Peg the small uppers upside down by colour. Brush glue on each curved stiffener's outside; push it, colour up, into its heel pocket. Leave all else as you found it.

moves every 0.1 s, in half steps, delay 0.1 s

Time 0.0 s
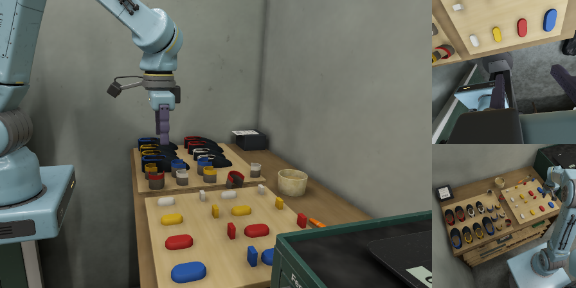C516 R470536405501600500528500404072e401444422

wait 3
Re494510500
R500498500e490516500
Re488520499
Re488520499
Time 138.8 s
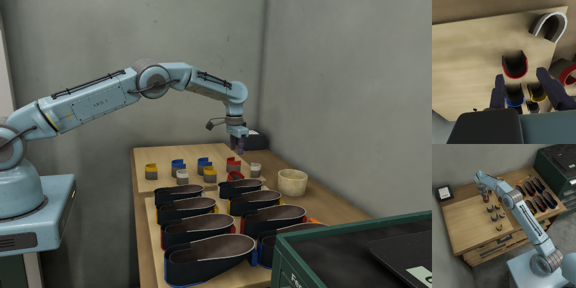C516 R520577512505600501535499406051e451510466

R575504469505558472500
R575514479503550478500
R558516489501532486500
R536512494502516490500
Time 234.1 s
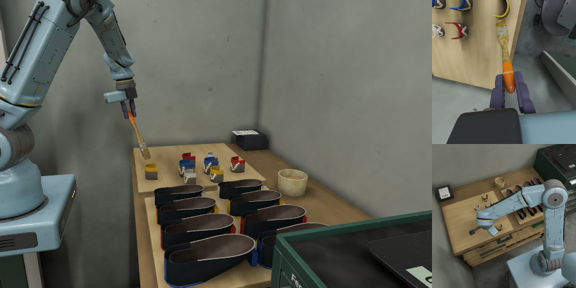C516 R427548509517599502422514440016e415459436

R507522488
R505514488500498500500
R491514478500478500500e505500480
R479518467498458502500e505498468
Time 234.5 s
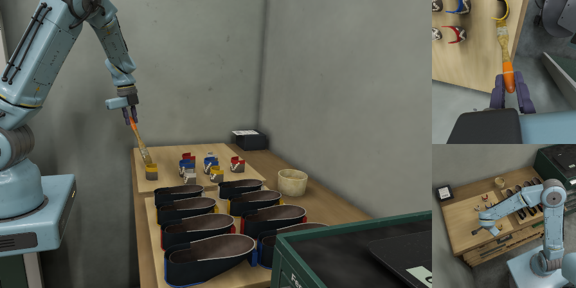C516 R428553506517599502423515438016e417460435

R476520459498448502500e504498464
R478522457498446502500e506500462
R482522455496448502500e510504460
R488518454496446500500e512508455
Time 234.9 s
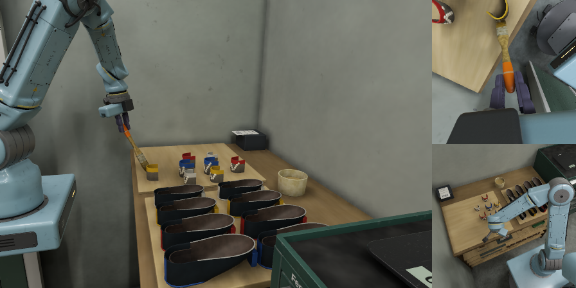C516 R423558496514599508457513411016e418460425

R492504454496446500500
R496488452496448502500
R500480452496448502500e507510426
R504480452498446500500e513518421
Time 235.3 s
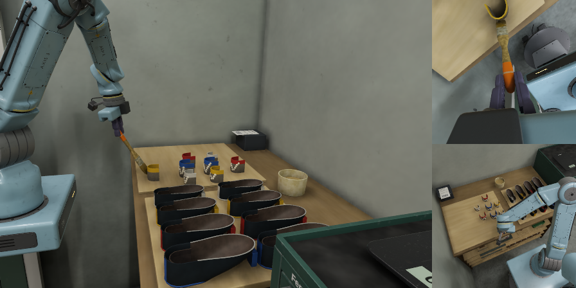C516 R422557487511599510491511401016e419461416

R508482454498446500500e515522423
R514484455496446500500e517528427
R520498457496448500500e523534439
R524514461498448498500e528536447
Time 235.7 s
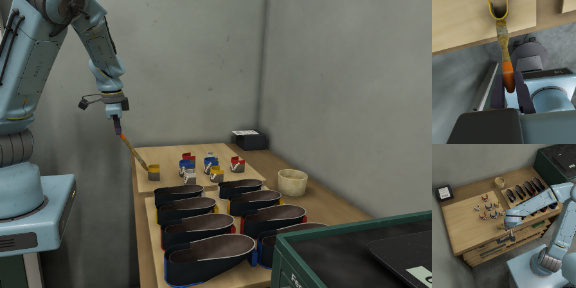C516 R425553475506599512536509407016e424468396

R528520463498446498500
R531522465498446498500
R535522468498446498500
R537518470498446498500
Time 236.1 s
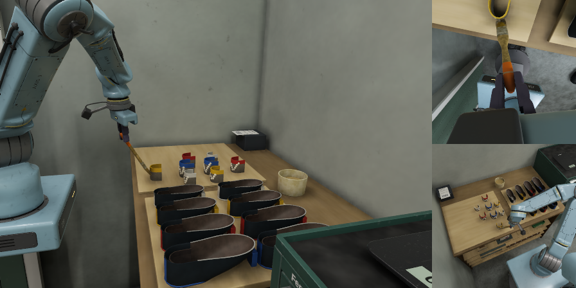C516 R431557468503599513566508426016e428474388

R539502474498448498500e517534465
R541488478498448498500
R543480484498446498500
R546478488500446498500
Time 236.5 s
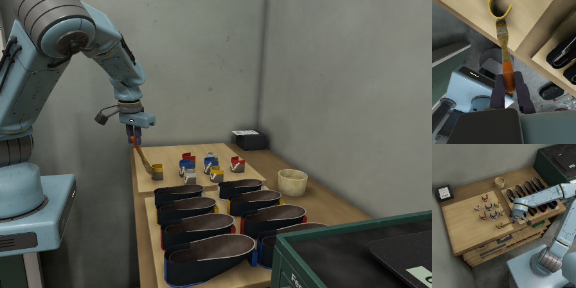C516 R440557463500599512590505457016e432481380

R546480492500446498500e511520485
R544482494500450498500e514518493
R528488499500468498500
R510494502
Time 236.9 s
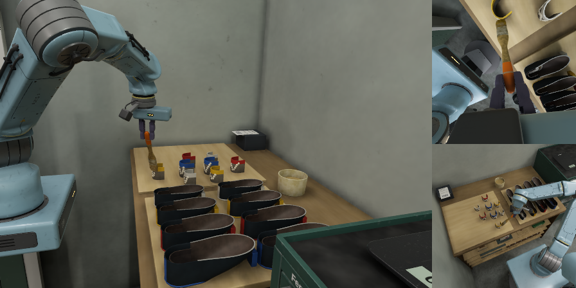C516 R449553461497599511600504493016e434485378

R500486498
R500474492
R499464486
R497464486
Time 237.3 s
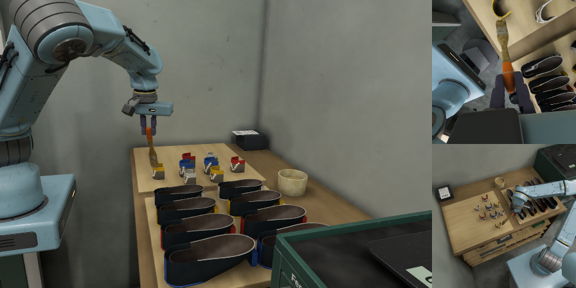C516 R449549460498599511600503495016e432484377

R498476490
hold
hold
hold
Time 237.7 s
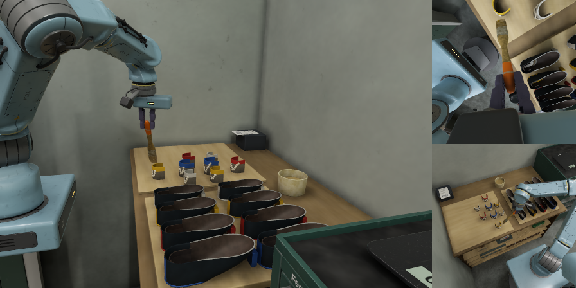C516 R449545458498599511600503495016e428482375

hold
R516504489500512500500
R535508476500528498500e493506486
R560514459502550496500e489508478
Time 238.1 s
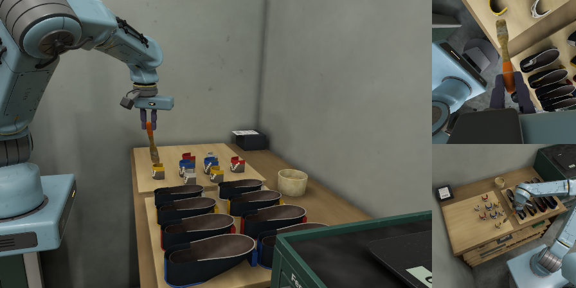C516 R452545457498599511599503489016e428482375

R582520446504568492500e485506475
R595522438508576490500e483508469
R601522438511574485500e487514469
R607522439515560475500e491518468
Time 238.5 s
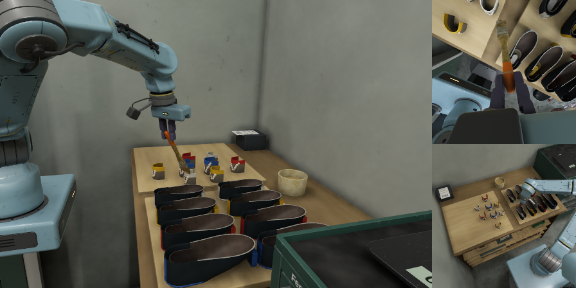C516 R470550445510599514581500442016e426484369

R614520445512542463500e495520474
R618518449502520456500e503518486
R622516453490500450500e514514497
R620514457474482451500e523506517
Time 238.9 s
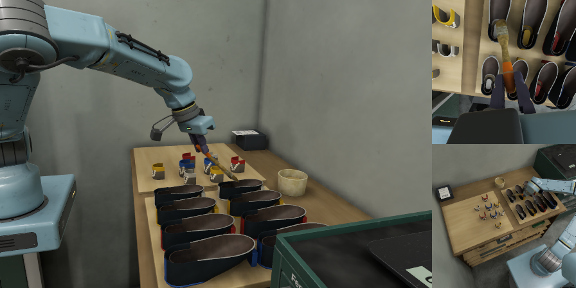C516 R495554432540591513562484423016e425488364

R618512459458472454500e531500533
R614510461444466460500e538496548
R612510461433464467500e545496560
R613508463425468477500e555502576
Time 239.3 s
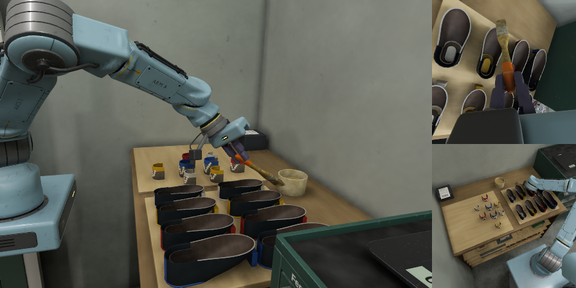C516 R523558422567574493565438456016e434489373

R613506465419474487500e562508587
R609508465418480496500e566518595
R609508467418484504500e568534599
R601508470423488513500e566546597
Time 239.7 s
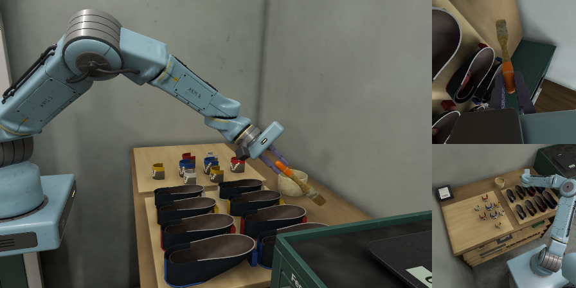C516 R547560413572559464566425509016e448493393

R591508472429492521500e562558595
R577506479437496525500e556566588
R565506483447500526500
R559508485453500524500
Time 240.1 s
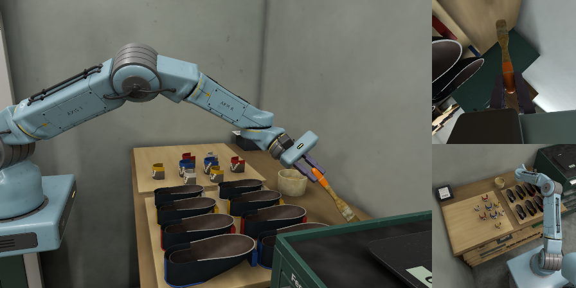C516 R563562408565550443575447539016e458503407

R550518492461498522500
R536530502473498519500
R517544515491496514500
R499554528510492508500
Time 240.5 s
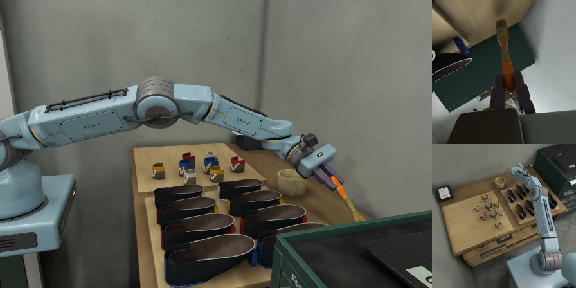C516 R572568407558545432581471550016e467523422

R489558532522492503500
R489560534528490505500
R495562532530490505500e503514466
R501562530530490503500
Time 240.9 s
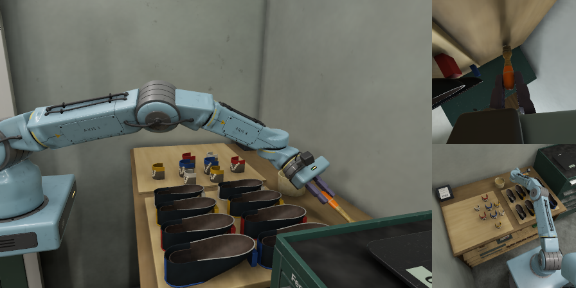C516 R571579413561556444579464550016e466523419

R505560526528490503500
R509552524524490503500
R511542516520492503500
R511532512516494501500
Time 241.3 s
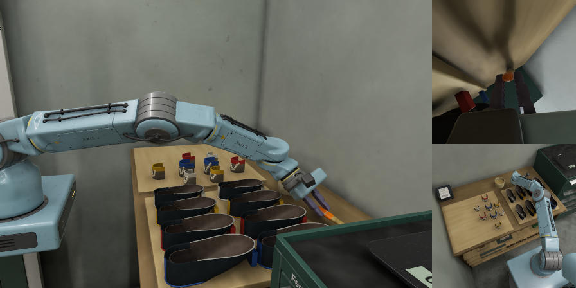C516 R572592419563567462576456547016e468530413

R506522508510496502500
R504514504506496502500
R502510502
R500502500502500500516
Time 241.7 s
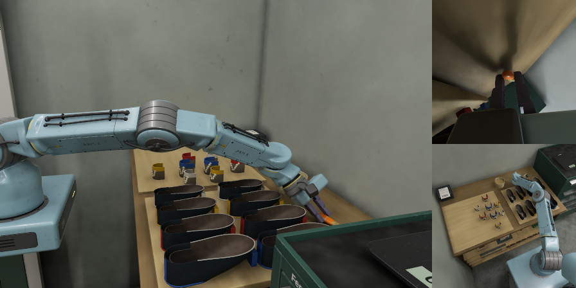C516 R574596420564570467575453547016e468533412

hold
hold
hold
hold
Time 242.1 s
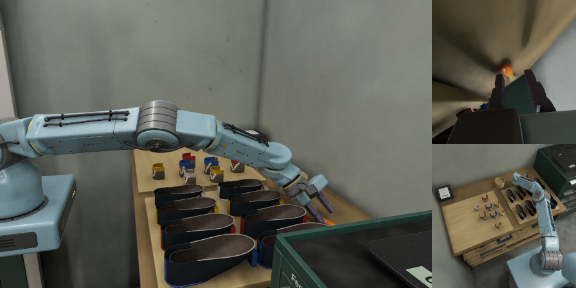C516 R573596420564570467575453547032e468533411

hold
R498480498
R496460498500500500527
R494454502
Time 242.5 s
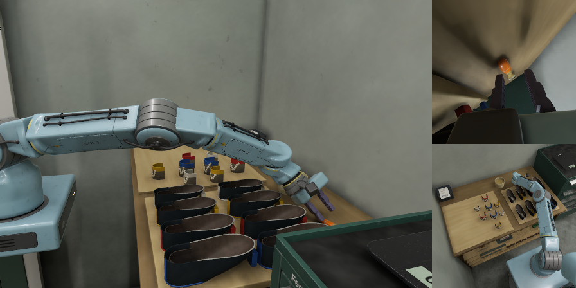C516 R573591420564570467575453547033e467530411

R492458510e494472494
R485446525504504504500
R478436539510510506500
R465446564523520513500
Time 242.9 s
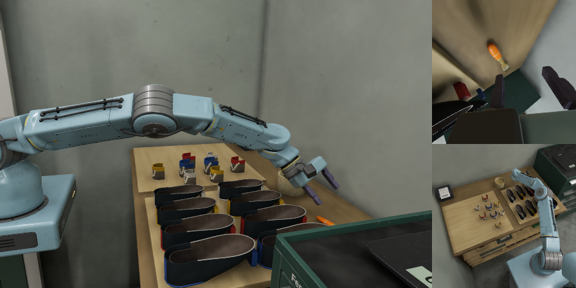C516 R570580425561572468577453542059e466521412

R454470582535530521500
R442488595541540524500e500492540
R430500601543546528500e502500540
R422504597541548532500e500500538
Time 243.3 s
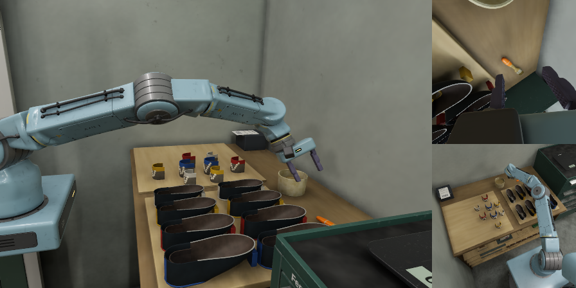C516 R558576445539589478592461505059e465518420

R416504598537550532500e499498534
R418502596533552531500
R422504597527554527500
R430502601521556521500
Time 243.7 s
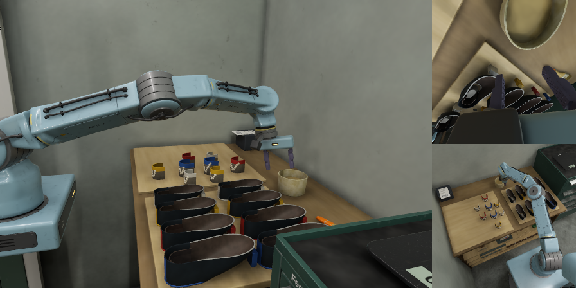C516 R542576463515598491593483467059e465517425

R439502607517558517500
R451500608511556512500e497514562
R459502612506554508500e495520574
R463502612504550504500e491520580
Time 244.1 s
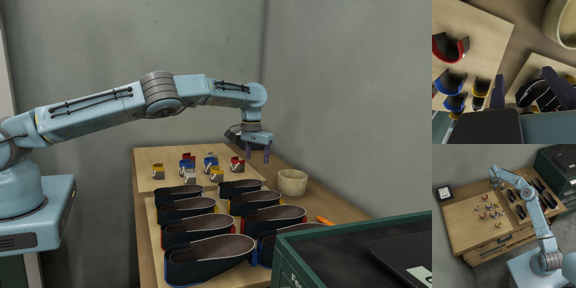C516 R530576487502600499571498430059e464518437

R467500610502544502500
R470502599500534500500
R474504583500524500500
R482502555500512500500
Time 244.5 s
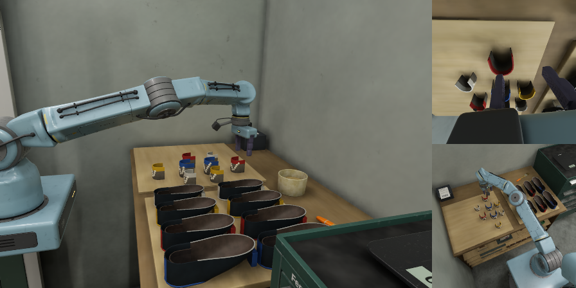C516 R522577512500600500545500411059e460524459

R489502532
R495502514
hold
hold
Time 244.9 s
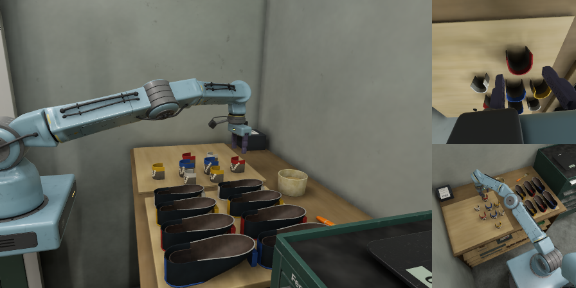C516 R520577516500600500544500410059e458525463

hold
hold
R504520498
R508538498
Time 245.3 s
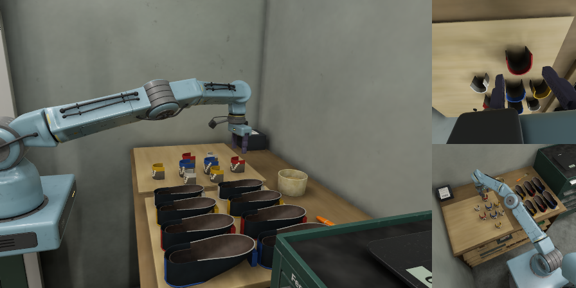C516 R520577516500600500544500410059e458525463

R510540496
R506528494
R504514494
hold
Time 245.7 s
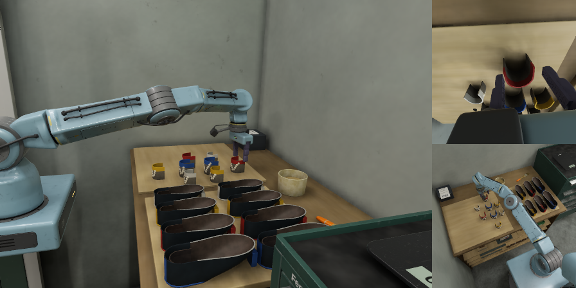C516 R522585515500600500544500410059e459529463

R500500500
R500500500500500500484
hold
hold
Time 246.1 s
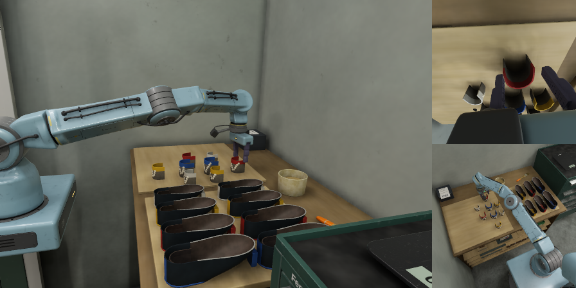C516 R522585515500600500544500410055e460530463

hold
hold
hold
R500500500500500500495
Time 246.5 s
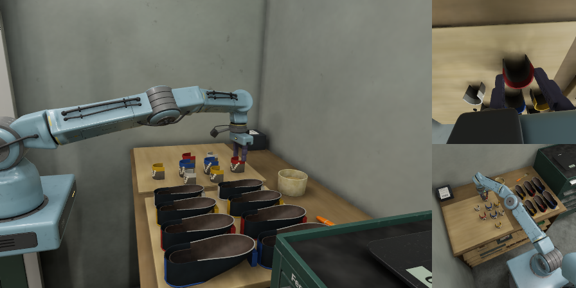C516 R522585515500600500544500410047e460530463

hold
hold
hold
hold
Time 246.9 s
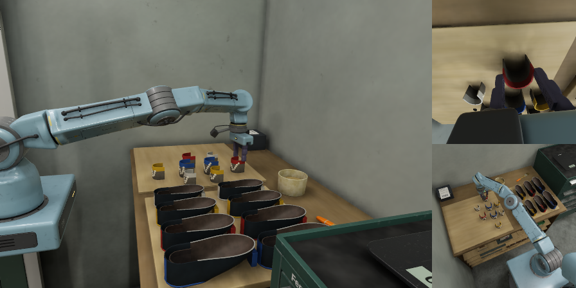C516 R522585515500600500544500410047e460530463

R500488500
R498472498
R496450498
R498434494
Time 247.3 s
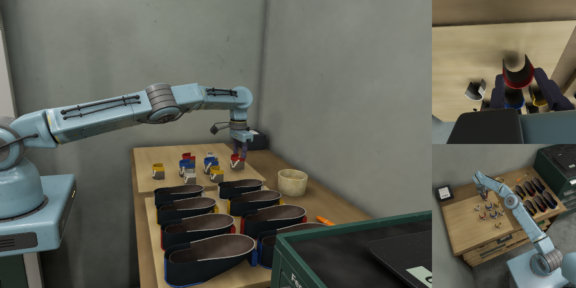C516 R522579515500600500544500410047e459526463

R499434480
R500442460e506458456
R505462430500502500500
R508482408500504500500
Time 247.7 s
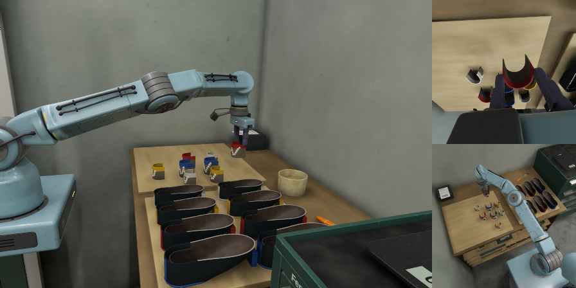C516 R522567506500600500544500410047e460517453

R507494388500506502500
R505498382500506502500
R505500380500506500500e501470388
R505500378500508500500e497478392
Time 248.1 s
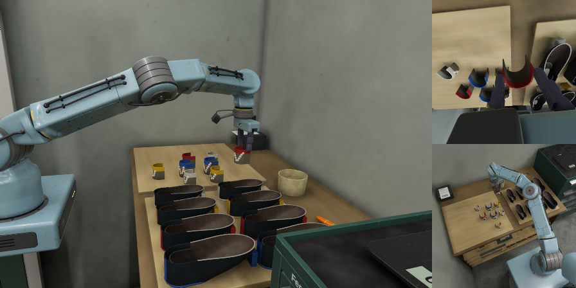C516 R523566484500600500540500408047e461509435

R507502378500508502500e492482402
R505500380500506502500e486482411
R505500382500506500500e482484415
R505500382500508500500e480488419
